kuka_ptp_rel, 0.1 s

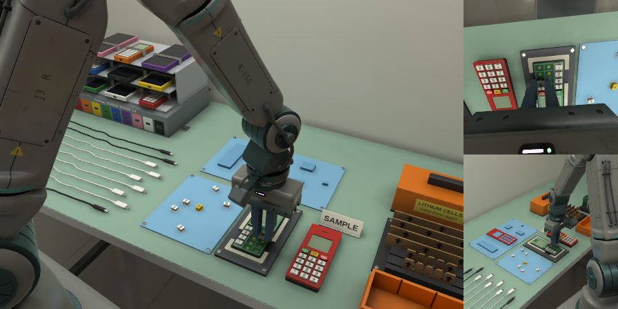R joints 28 24 4 124 -2 33 -30, 428 -169 45, 0 1 -100, -12 99 1, 12. Torso joints 481. Base. Camera -50 -434 588, 67 47 -57, 58 -82 0

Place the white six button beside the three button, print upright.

PTP_REL {A1 -0.10, A2 0.45, A3 -0.05, A4 0.12, A5 -0.05, A6 -0.56, A7 0.10}
GRIP(10.5)
